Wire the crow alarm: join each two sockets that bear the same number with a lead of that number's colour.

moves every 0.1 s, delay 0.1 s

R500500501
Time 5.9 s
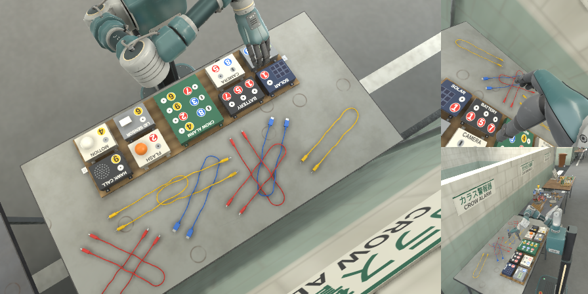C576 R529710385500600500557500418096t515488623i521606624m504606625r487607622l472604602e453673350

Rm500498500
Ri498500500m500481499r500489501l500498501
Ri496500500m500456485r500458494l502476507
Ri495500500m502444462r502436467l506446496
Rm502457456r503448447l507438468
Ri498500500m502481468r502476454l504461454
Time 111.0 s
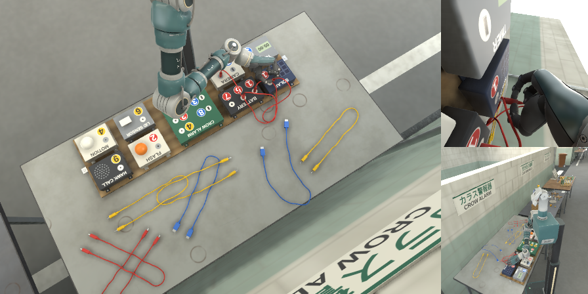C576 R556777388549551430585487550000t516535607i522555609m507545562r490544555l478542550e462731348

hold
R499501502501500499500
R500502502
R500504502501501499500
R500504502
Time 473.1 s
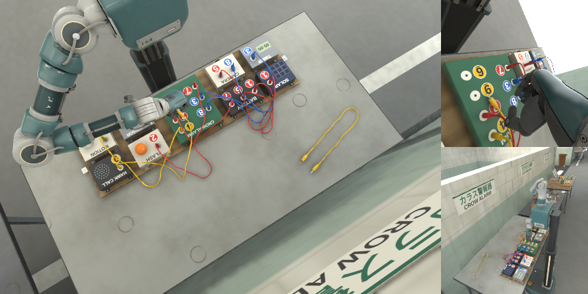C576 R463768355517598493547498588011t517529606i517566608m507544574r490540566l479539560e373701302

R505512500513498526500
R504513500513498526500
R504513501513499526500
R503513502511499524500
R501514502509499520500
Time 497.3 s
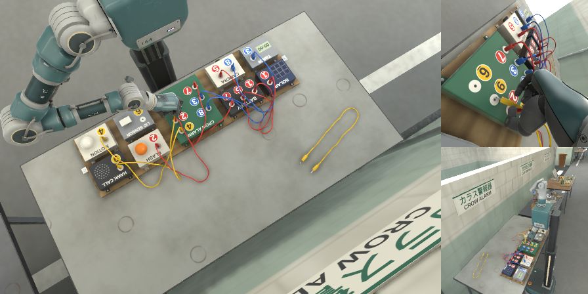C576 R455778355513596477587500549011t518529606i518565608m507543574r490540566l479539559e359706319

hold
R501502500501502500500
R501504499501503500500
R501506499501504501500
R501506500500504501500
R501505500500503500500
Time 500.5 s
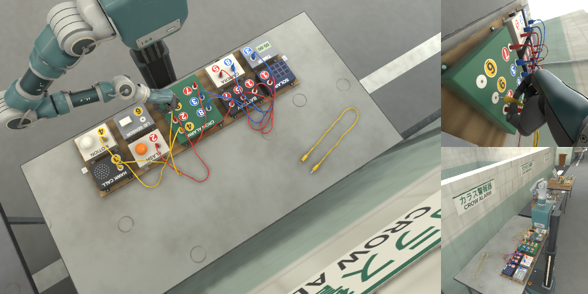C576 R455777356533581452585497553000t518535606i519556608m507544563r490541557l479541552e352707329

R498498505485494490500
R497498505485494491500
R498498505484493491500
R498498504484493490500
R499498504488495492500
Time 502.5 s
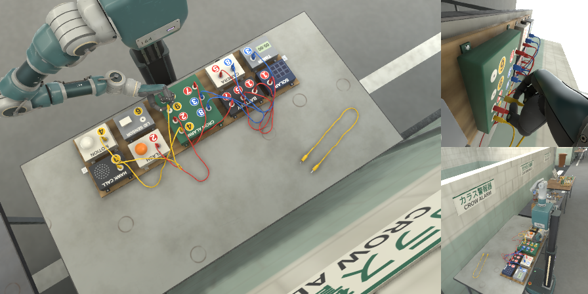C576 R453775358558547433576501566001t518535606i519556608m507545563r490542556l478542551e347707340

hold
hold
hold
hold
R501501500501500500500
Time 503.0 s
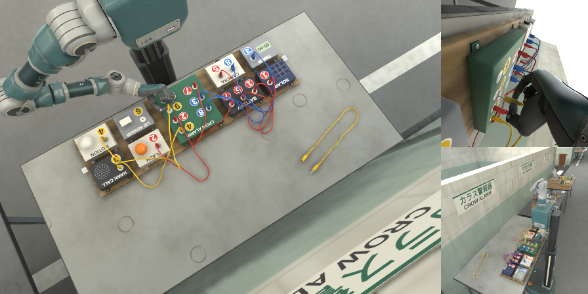C576 R453776358560540431575501566001t518535606i520556608m507545563r489543556l478542551e348708340

R501502499502500499500
R501503499502500499500
R501504500
R502503500
hold
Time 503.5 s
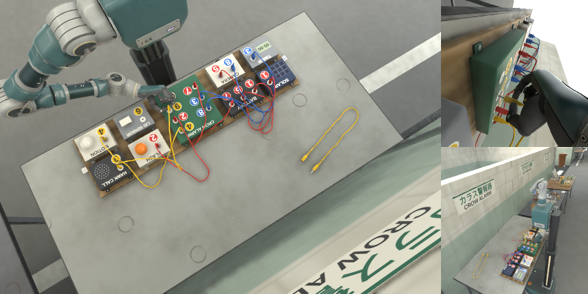C576 R454777358561541432575499566001t518535606i520556608m507545563r489543556l478542551e348708340

hold
hold
R500501501t501510495i501490494
R499501502t501511494i501489493
R499502502499500501500t501512493i501488492
R499503501t502515492i501485490
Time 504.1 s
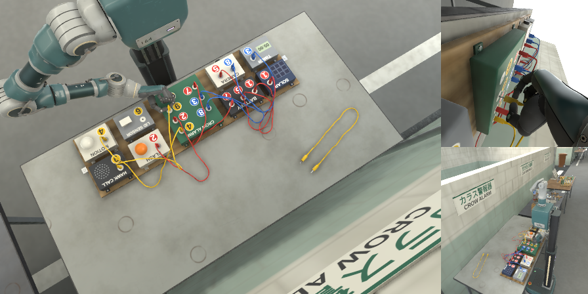C576 R453777358561541432575499566001t518535606i521556608m507545563r489543556l478542551e348709340

R499504501t503517490i502483488
R500505500t503519488i503481486
R500506500t504522486i505480484
R500507501t504524485i505478483
R501507501
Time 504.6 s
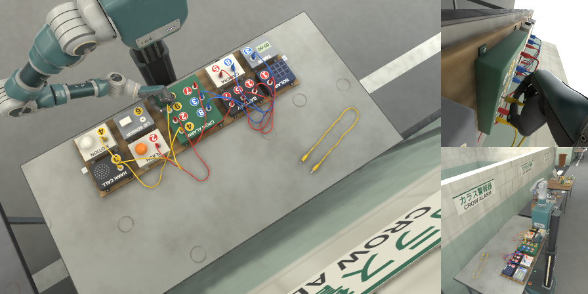C576 R453779358560541432575500566000t517535606i519556608m507545563r489543556l478542551e349709340

R500508501t505523484
R499509501
R499510501
R500511501t505523485
R500511501
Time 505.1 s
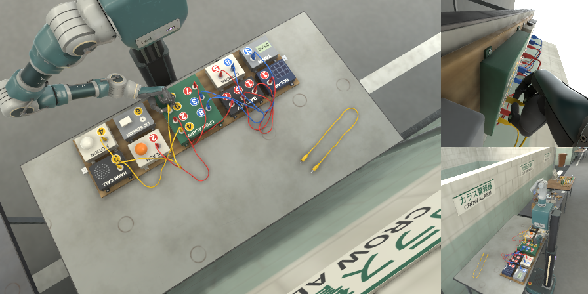C576 R453780358560541431575500566000t515536605i519556608m507545563r489543556l478542551e349710340

R500508501
hold
hold
R500505501
R500502501
R500500501
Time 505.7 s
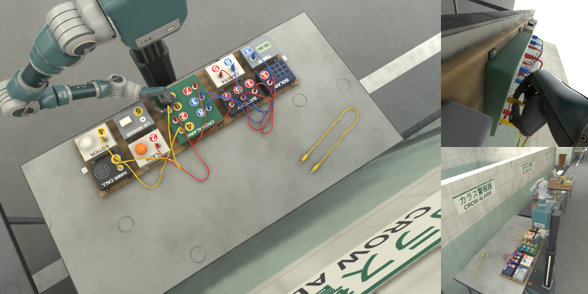C576 R453782358560541432575499566000t514536605i518556608m507545563r489543556l478542551e350711340

R500498501t505518489i504482487
Rt501506497i501493496
Rt499499500i499500500
Rt499499500i500501500
Rt499498500i500502500
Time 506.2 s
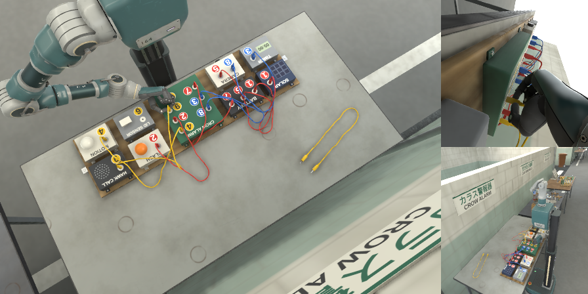C576 R453781358560541432575500566000t515536606i518557609m507545563r489543556l478542551e349710340

Rt499497500i500502499
Rt500494500i499507499m500499502r500499501l500499501
Rt502495500m500499505r500499502l501498503
Rt503498500i500504499m500499506r500498506l501498506
Rm500500506r500499504l501499504
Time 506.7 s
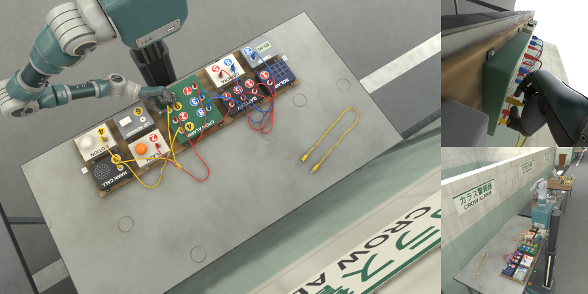C576 R453781358560541432575500566010t515529606i518564608m507544566r490542557l478540553e349710340

R500499502t502499501i500501500m499500506
R493495509m499500505r501498503l500500502
R488488515r501498503
R494474508500499501500m500500502r500499503
R506462495501498501500r500500502l500500502
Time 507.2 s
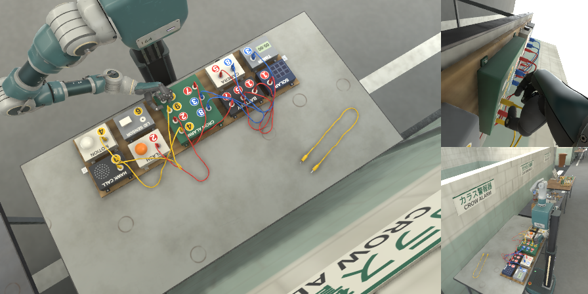C576 R449777362560542432575500566012t517528607i518565608m506544573r491539563l478539557e347708341

R517460480503497503500e494479481
R524465472504496504500r500501502
R528471469505496505500
R528476469506497505500e509492471
R527481470507497506500e516493464
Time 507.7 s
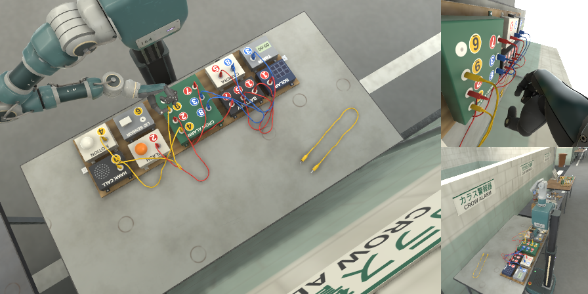C576 R459759350561550439571500571012t517528607i518566608m506544574r490540566l478539559e345699333

R525486470507498507500e519493463
R525488472507498508500
R525489472508498508500
R525490472509498509500
R525491471509499510500
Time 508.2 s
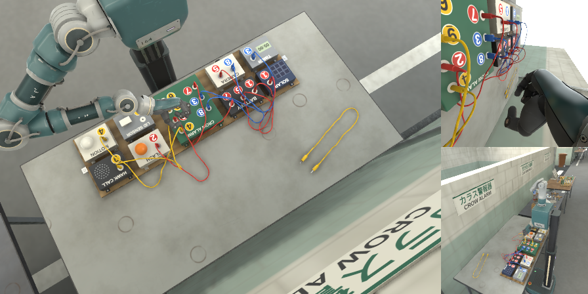C576 R472752335556565449567500574012t517528607i518566608m506544574r490540566l478539559e357696313

R525491471510499511500
R525492470511499512500
R526493470511499512500
R526494471512499513500e541467467
R525495472512499514500e543464471
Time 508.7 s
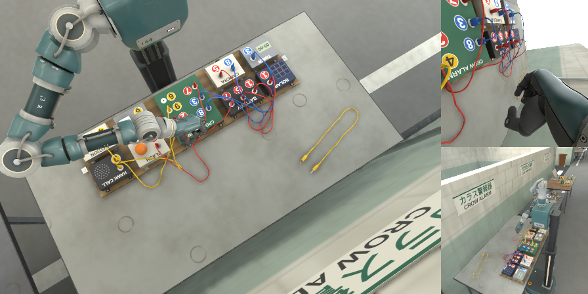C576 R485749320542583464565500576012t517528607i518566608m506544574r490540566l478539559e376685292

R525495471512499515500e542472478
R525496471513500516500e538488486
R525497473514500516500e537501491
R524499474514500516500e540508494
R524501474514500516500e544509496
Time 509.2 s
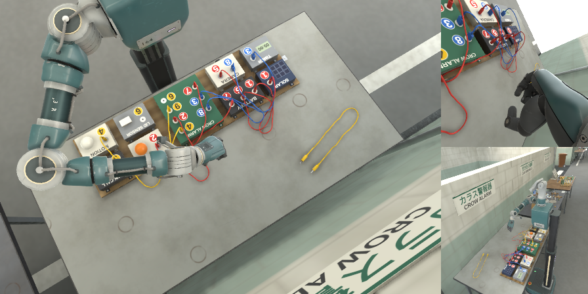C576 R498748304516598486563501578012t517528607i518566608m506544574r490540566l478539559e398675282

R520503480511500513500e539507498
R514505486507500508500e528506500
R507505493
hold
hold
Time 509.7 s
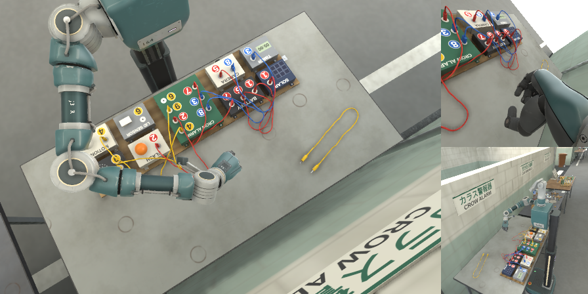C576 R505751296499600500563500578012t517528607i518566608m506544574r490540566l478539559e415678281

hold
hold
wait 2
R499500502
hold
hold
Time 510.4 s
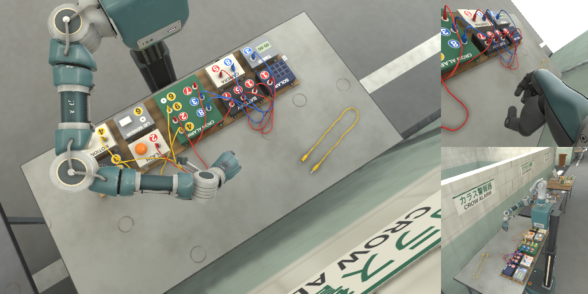C576 R505751296500600500563501578012t517528607i518566608m506544574r490540566l478539559e415678281

hold
R499489501501500501500
R495477499501500502500
R486469494503499504500
R475468490505498506500
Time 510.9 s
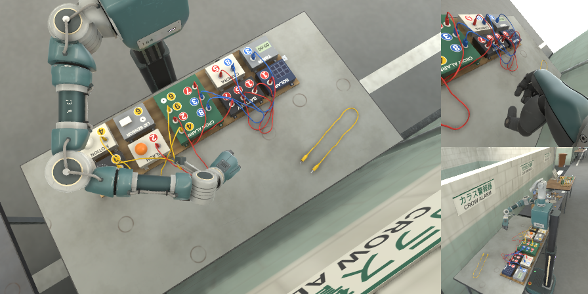C576 R503745296498600501562501578012t517528607i518566608m506544574r490540566l478539559e414676281

R467472485506498507500e484483498
R461479482506497508500
R457486481506496508500
R456491481506495508500
R455495481505494508500e485496502
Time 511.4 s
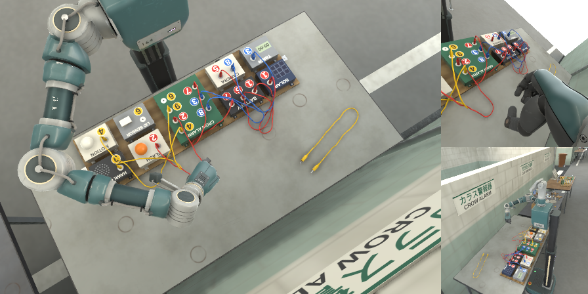C576 R483733286485598511558500582012t517528607i518566608m506544574r490540566l478539559e404669280

R455498481505494508500e487495502
R455501481504493507500
R459503482504493506500
R474503489502495504500
hold
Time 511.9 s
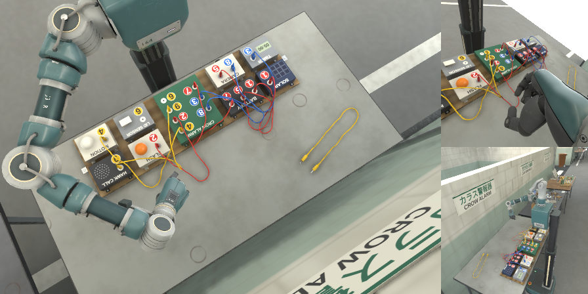C576 R459733275472595516548499588012t517528607i518566608m506544574r490540566l478539559e396668282

hold
R502499502500500501500
hold
hold
hold
B502506505
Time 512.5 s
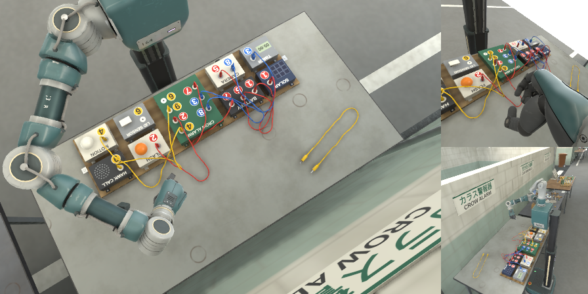C576 R459733275470594516547500588012t517528607i518566608m506544574r490540566l478539559e396668282

B505516514
B508529525
B511540534
B513550541
B515556547
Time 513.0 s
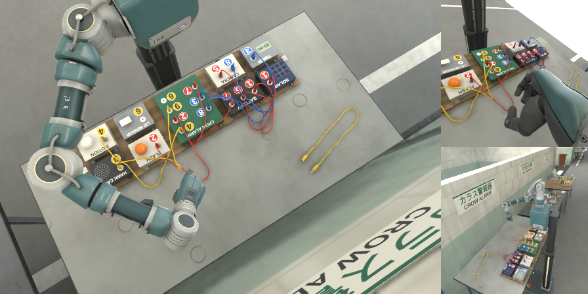C576 R477733279470594514542500591012t517528607i518566608m506544574r490540566l478539559e415669282

B515561551
B515563554
B515564554
B515562552
B515557548
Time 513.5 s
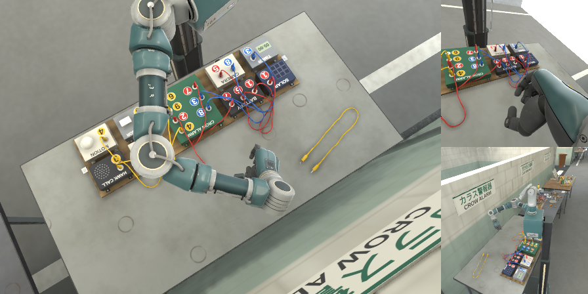C576 R531733299467594508523500597012t517528607i518566608m506544574r490540566l478539559e468668290

B513551543
B511542536
R497500501 B509532528
B506521519
B503510509
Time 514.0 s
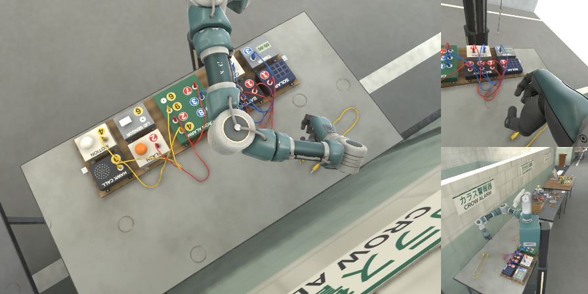C576 R570733322466594503508500600012t517528607i518566608m506544574r490540566l478539559e509668303

hold
hold
B500501501
B501503503
B502505504
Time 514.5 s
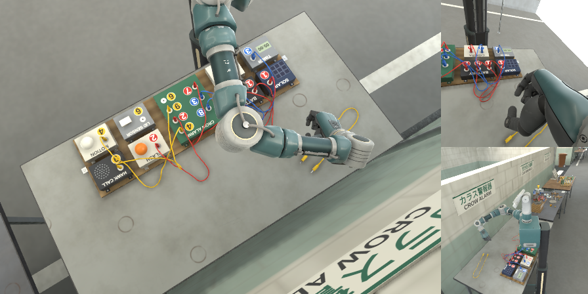C576 R573733324467594503507500600012t517528607i518566608m506544574r490540566l478539559e513669305

B502506505
B502507505
B502507505
B502507505
B502507506
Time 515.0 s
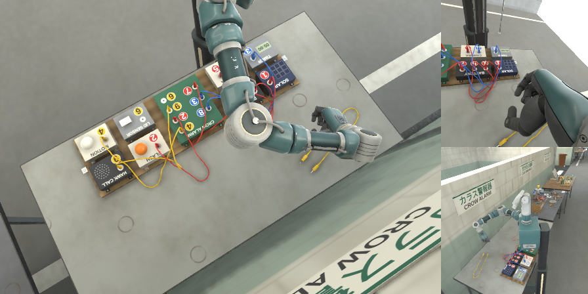C576 R578733328466594502505500600012t517528607i518566608m506544574r490540566l478539559e518669307

B502508507
B503509508
B503510508
B503510509
B503510509
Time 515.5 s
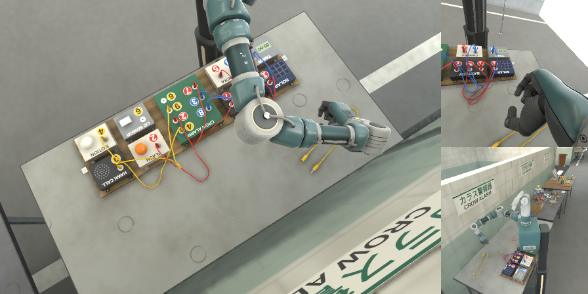C576 R584733332466594501503500600012t517528607i518566608m506544574r490540566l478539559e525669310

B503510509
B503510508
B503510509
B503510509
B503511509
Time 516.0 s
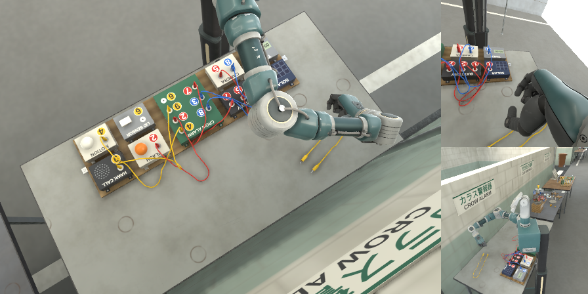C576 R592733338466594500499500600012t517528607i518566608m506544574r490540566l478539559e533669314

B503511509
B503510509
B503509508
B503509508
B502509507
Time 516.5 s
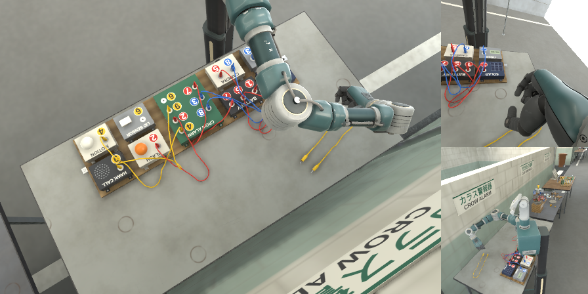C576 R599733345466594499496500600012t517528607i518566608m506544574r490540566l478539559e542669319

B502509507
B502508507
B502507506
B502506505
B502506505
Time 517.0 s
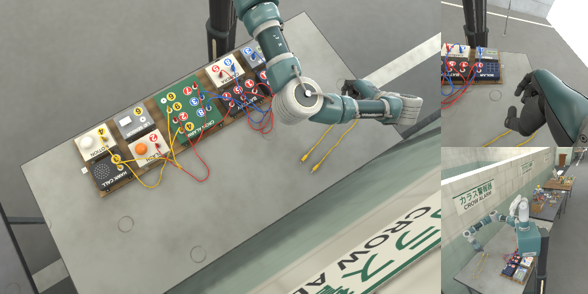C576 R605733350466594498493500600012t517528607i518566608m506544574r490540566l478539559e548669323

B502505505
B501504503
B501503502
B501502502
hold
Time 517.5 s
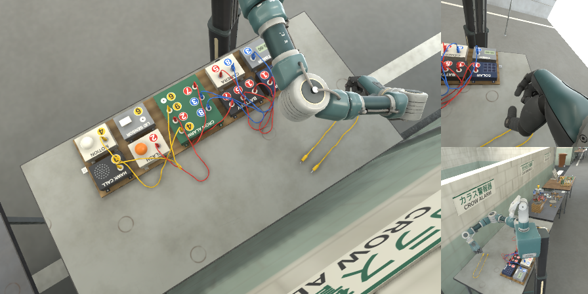C576 R608733353466594497492500600012t517528607i518566608m506544574r490540566l478539559e551669325

hold
hold
hold
hold
hold
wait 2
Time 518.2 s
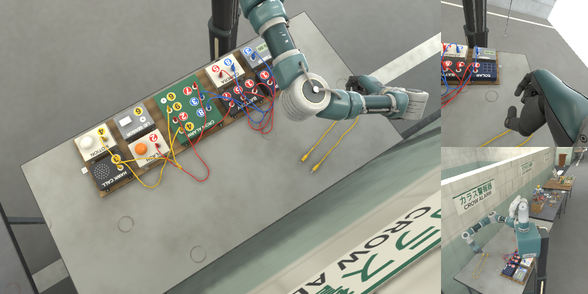C576 R608733354467594497492500600012t517528607i518566608m506544574r490540566l478539559e552669325

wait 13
R499502502
R499509502e501510500
R500518501e501520500
R500524501e501525500
R500527501e501526501
R499524502e501524501
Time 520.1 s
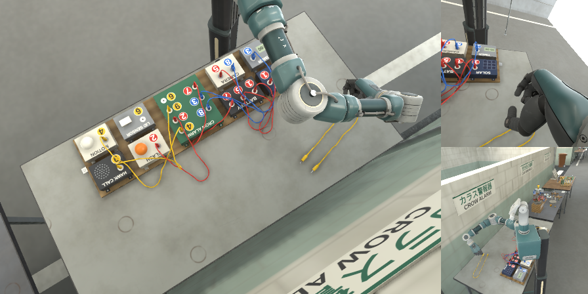C576 R609740353467594497492500600012t517528607i518566608m506544574r490540566l478539559e552675325

R499518502e501519500
R499517502e501519500
R499517502e500520500
R500512501e500517500
hold
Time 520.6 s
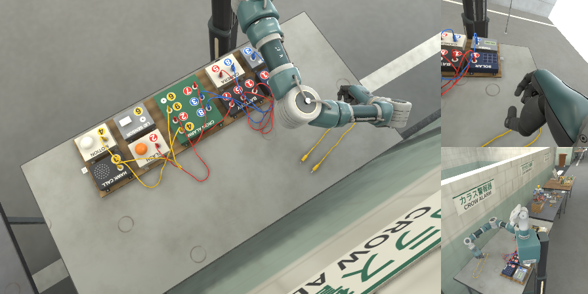C576 R608752354466594497492500600012t517528607i518566608m506544574r490540566l478539559e552687325

hold
R499499502
hold
hold
R490505483500495503500
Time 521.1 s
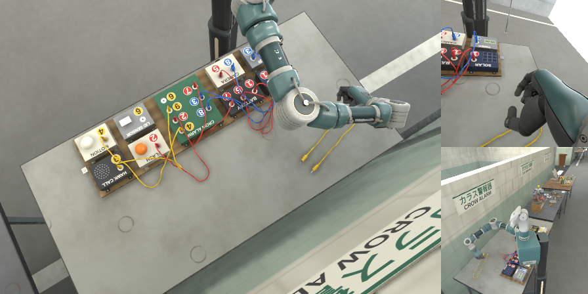C576 R608753354467594497492500600012t517528607i518566608m506544574r490540566l478539559e552688325

R480510465499490506500
R476514457499488507500
R477516458499487506500e505504502
R477520460498486505500e506505503
R479523462498485505500e509508505
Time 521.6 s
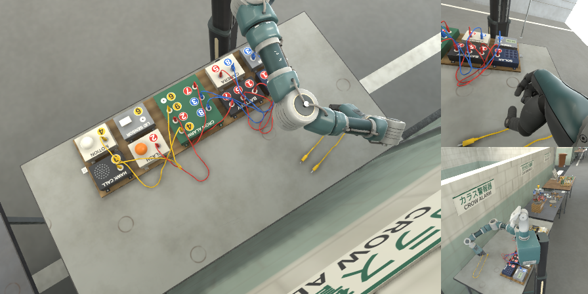C576 R600759336460591491476499597012t517528607i518566608m506544574r490540566l478539559e552691325

R480528465498483504500
R482533468498482504500
R485537472498481503500
R488541478498481502500
R494540488498483501500
